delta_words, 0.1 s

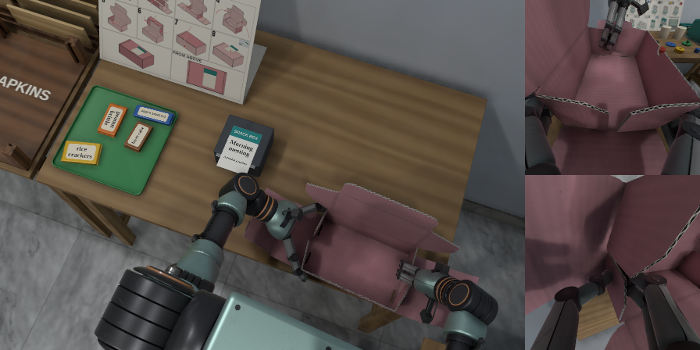R 339 1241 246, -24 86 45, -93 -33 13, 0, tips 0 -7 144, 12 7 146, -12 6 146. L 138 1234 308, 81 47 -36, -41 0 -91, 126, tips 0 92 134, 12 -88 138, -12 -85 139. Base. Camera 1279, 0 93 36, 100 0 0

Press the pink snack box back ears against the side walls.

R left 1 down 7 near 3 tipaway 0 open 1t500527483i500474485m500477487 L right 1 down 3 tipaway 0t500498501i500504502m500501500 B500500500
